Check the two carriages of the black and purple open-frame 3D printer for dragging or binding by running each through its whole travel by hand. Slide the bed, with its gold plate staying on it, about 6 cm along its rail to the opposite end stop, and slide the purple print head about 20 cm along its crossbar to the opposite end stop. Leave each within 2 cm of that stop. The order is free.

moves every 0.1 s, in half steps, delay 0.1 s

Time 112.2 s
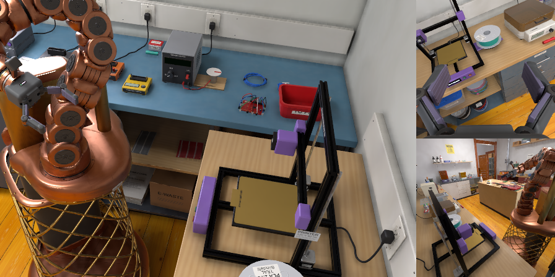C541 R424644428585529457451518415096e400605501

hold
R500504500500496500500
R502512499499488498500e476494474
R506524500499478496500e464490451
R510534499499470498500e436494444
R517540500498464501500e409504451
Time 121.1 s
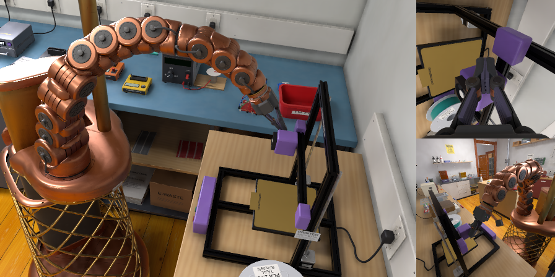C541 R570683479562577487578438509000e472624499

hold
hold
R501500502
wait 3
R496502489
R494504477
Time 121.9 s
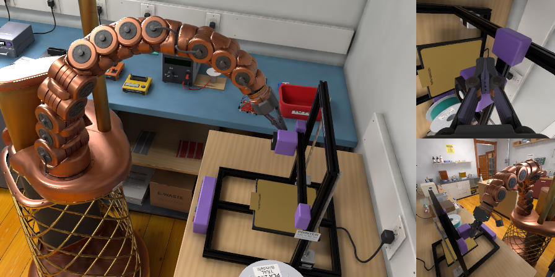C541 R570683479562577487578438509000e472624499

R491502463
R492502454
R490500436
R488500422
R486500412498500501500
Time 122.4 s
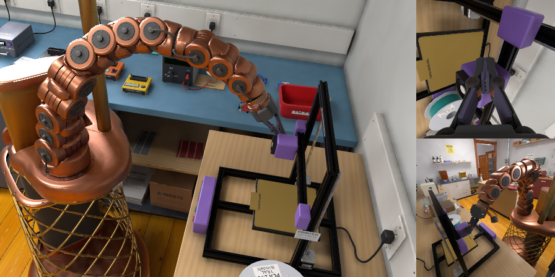C541 R568684468563577488578438510000e472621490

R486500405
R484500400
R484500400
R486500403
R486500410
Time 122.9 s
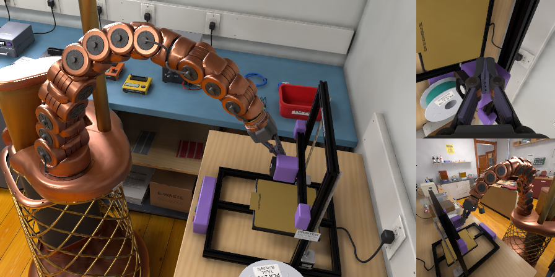C541 R564684444563577488578438510000e472618473

R488500422
R490500436
R492500452
R495500466
R496500476
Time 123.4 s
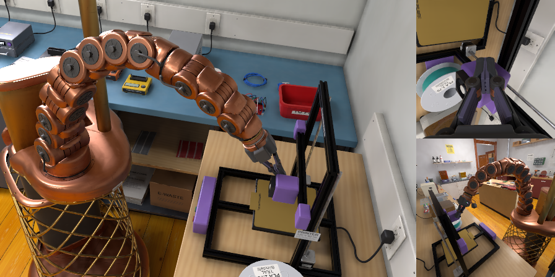C541 R562684429562577488578438510000e471618463

R498500482
hold
hold
R484496503
R467492514500502500540
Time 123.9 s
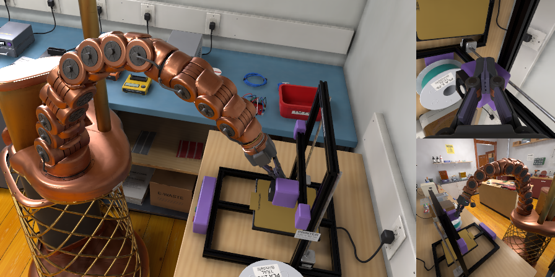C541 R561684427562577487578438510000e470617462

R437486526500502500540
R421486536498500501540
R408484534499500503540
R410486527501500502540
R419490522501500502540
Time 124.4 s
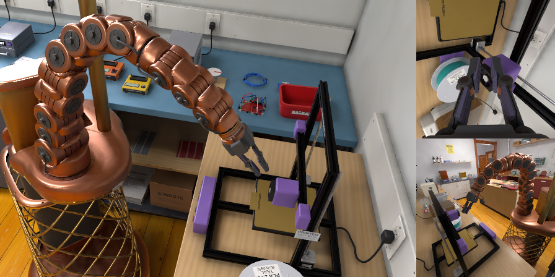C541 R545681433563576487577438510018e457610469

R427494517499500504540
R446492510499502504540
R461496505499502504540
R480496503501500502540
R492498501500500500533
